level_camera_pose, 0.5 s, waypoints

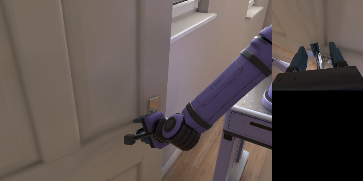R 23 486 634, -47 50 73, -35 -86 36, 55. Camera 1506, 0 48 88, 100 0 0
R506621409453550573465414536055

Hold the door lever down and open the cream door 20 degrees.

R515611394453550573465414536055
